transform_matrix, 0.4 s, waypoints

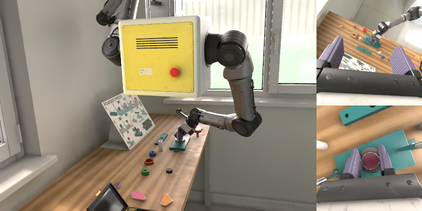R 423 105 56, 7 67 -74, 99 -11 0, 34. L 419 361 615, 33 -75 -57, -91 -40 0, 94. Base. Camera -1009 -395 620, 89 39 -25, 39 -92 -4
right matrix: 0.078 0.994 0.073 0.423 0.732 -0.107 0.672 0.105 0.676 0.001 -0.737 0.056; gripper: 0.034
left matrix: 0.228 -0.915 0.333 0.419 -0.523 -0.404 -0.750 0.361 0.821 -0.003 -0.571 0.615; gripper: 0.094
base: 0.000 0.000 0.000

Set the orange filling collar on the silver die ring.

right matrix: 0.077 0.994 0.074 0.423 0.733 -0.107 0.672 0.105 0.676 0.002 -0.737 0.057; gripper: 0.045
